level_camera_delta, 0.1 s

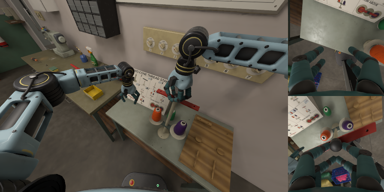R 132 315 281, -1 100 -1, 52 0 -85, 23, tips 19 -19 130, 19 20 131, -19 5 126, -19 -5 126. L -90 484 414, 0 100 0, 97 0 -25, 59, tips 19 37 131, 19 -38 131, -19 -37 131, -19 37 131. Base. Camera 731, 0 74 68, 100 0 0

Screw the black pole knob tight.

R498499503500524499485t500522490i500466482m500483490r500518490 L500500499500500500499t500500500i500500500m500500500r500500500 B500500500
